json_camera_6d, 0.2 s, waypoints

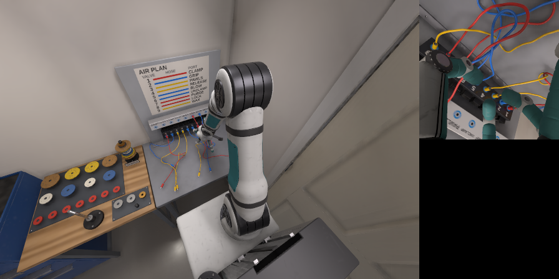R -44 -23 937, -19 16 97, -96 20 -22, 33, tips 0 -25 133, 112 -37 129, 14 20 133, -14 20 132, -113 -37 129. Base. Camera 880, 0 -64 -77
{"arm": {"position": [-0.044, -0.023, 0.937], "rotation": [0.225, 0.967, -0.117, -0.956, 0.196, -0.218], "gripper": 0.033, "thumb": [0.000, -0.025, 0.133], "index": [0.112, -0.037, 0.129], "middle": [0.014, 0.020, 0.133], "ring": [-0.014, 0.020, 0.132], "little": [-0.113, -0.037, 0.129]}, "base": [0.000, 0.000, 0.000]}

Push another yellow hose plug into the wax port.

{"arm": {"position": [-0.047, 0.002, 0.932], "rotation": [-0.023, 0.971, -0.236, -0.996, -0.043, -0.081], "gripper": 0.033, "thumb": [0.000, -0.024, 0.133], "index": [0.112, -0.037, 0.130], "middle": [0.014, 0.021, 0.133], "ring": [-0.014, 0.020, 0.132], "little": [-0.113, -0.037, 0.129]}, "base": [0.000, 0.000, 0.000]}
